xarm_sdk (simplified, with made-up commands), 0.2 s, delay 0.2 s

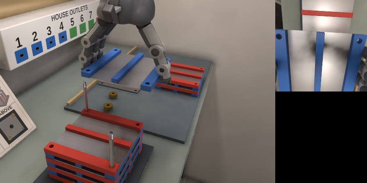R 571 132 232, 3 0 -100, 97 24 3, 152, tips 0 -96 174, 30 83 178, 0 83 178, -30 82 178. Base. Camera 270 530 462, 47 -72 -51, -82 -57 4
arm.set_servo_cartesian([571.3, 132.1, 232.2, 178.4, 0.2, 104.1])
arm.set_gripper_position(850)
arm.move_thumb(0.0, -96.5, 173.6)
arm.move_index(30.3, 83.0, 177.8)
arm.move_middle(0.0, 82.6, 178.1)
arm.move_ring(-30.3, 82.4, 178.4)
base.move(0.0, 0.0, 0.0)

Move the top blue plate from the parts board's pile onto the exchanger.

arm.set_servo_cartesian([566.1, 227.2, 230.5, 178.9, -0.1, 104.1])
arm.set_gripper_position(787)
arm.move_thumb(0.0, -58.2, 184.7)
arm.move_index(30.3, 60.2, 182.1)
arm.move_middle(0.0, 60.2, 182.1)
arm.move_ring(-30.3, 59.7, 182.1)
